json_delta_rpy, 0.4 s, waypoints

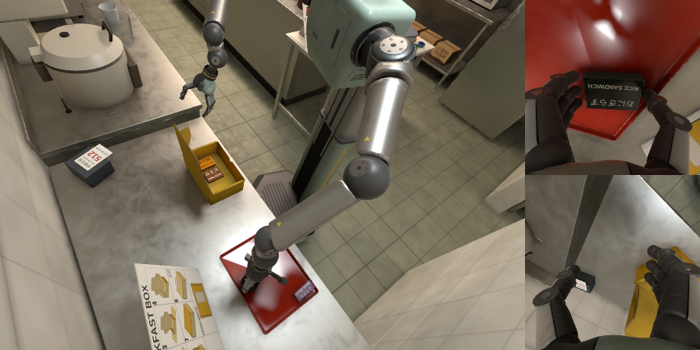R 544 -181 987, 42 1 -91, -75 57 -34, 100, tips 0 -59 145, 23 58 147, 0 58 147, -23 58 147. L 478 542 832, -1 0 -100, 79 61 -1, 95, tips 0 57 145, 23 -55 147, 0 -55 147, -23 -55 147. Base. Camera 660 730 1780, -29 -50 -81, -94 31 15

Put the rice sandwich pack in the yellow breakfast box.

{"right": {"position": {"x": 0.0, "y": -0.1, "z": -0.1}, "rotation": {"roll": -0.1, "pitch": 0.1, "yaw": 0.3}, "thumb": {"thumb_x": 0.0, "thumb_y": -0.2, "thumb_z": 0.5}, "index": {"index_x": 0.0, "index_y": -0.8, "index_z": 0.0}, "middle": {"middle_x": 0.0, "middle_y": -0.7, "middle_z": 0.5}, "ring": {"ring_x": 0.0, "ring_y": 0.5, "ring_z": -0.1}}, "left": {"position": {"x": 0.4, "y": -0.2, "z": 0.1}, "rotation": {"roll": 0.1, "pitch": -0.2, "yaw": -0.8}, "grip": 0.60, "thumb": {"thumb_x": 0.0, "thumb_y": -11.2, "thumb_z": 0.0}, "index": {"index_x": 0.0, "index_y": 10.9, "index_z": 0.0}, "middle": {"middle_x": 0.0, "middle_y": 9.9, "middle_z": 0.0}, "ring": {"ring_x": 0.0, "ring_y": 10.9, "ring_z": 0.0}}, "base": {"forward": 0.4, "left": 1.0, "turn_left": -0.1}}
